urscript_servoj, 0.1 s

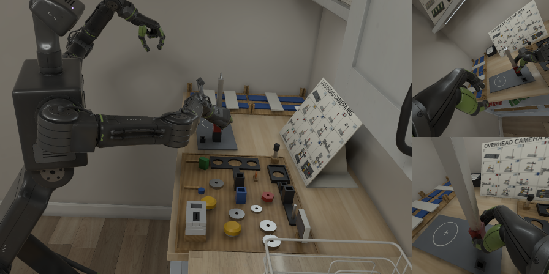R joints 79 -9 -92 58 39 -45 115, 607 232 983, 13 67 -73, 98 -21 -2, 30, tips 16 24 124, 25 69 125, 6 69 125, -10 43 56, -22 42 51. L joints 81 83 -28 123 85 -101 39, 370 378 1250, 17 2 -99, -98 -8 -17, 30, tips 15 -25 124, 23 -69 126, 7 -69 126, -10 -40 66, -22 -39 60. Torso joints 452. Base. Camera 126 -1154 1667, 27 85 -46, 96 -27 5
servoj([1.3870, -0.1531, -1.6113, 1.0097, 0.6802, -0.7855, 2.0023]) # right
rq_move(175) # right
set_thumb([0.016, 0.024, 0.124]) # right
set_index([0.025, 0.069, 0.125]) # right
set_middle([0.006, 0.069, 0.125]) # right
set_ring([-0.010, 0.043, 0.056]) # right
set_little([-0.022, 0.042, 0.051]) # right
servoj([1.4092, 1.4402, -0.4939, 2.1403, 1.4821, -1.7551, 0.6763]) # left
rq_move(176) # left
set_thumb([0.015, -0.025, 0.124]) # left
set_index([0.023, -0.069, 0.126]) # left
set_middle([0.007, -0.069, 0.126]) # left
set_ring([-0.010, -0.040, 0.066]) # left
set_little([-0.022, -0.039, 0.060]) # left
set_torso([0.452])
set_base([0.000, 0.000, 0.0000])

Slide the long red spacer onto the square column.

servoj([1.3879, -0.1563, -1.6104, 1.0044, 0.6843, -0.7842, 1.9983]) # right
rq_move(145) # right
set_thumb([0.016, 0.018, 0.124]) # right
set_index([0.024, 0.075, 0.125]) # right
set_middle([0.006, 0.075, 0.125]) # right
set_ring([-0.010, 0.041, 0.059]) # right
set_little([-0.022, 0.041, 0.054]) # right
servoj([1.4082, 1.4415, -0.4940, 2.1395, 1.4823, -1.7535, 0.6752]) # left
set_little([-0.021, -0.040, 0.059]) # left
set_base([0.000, 0.000, 0.0001])
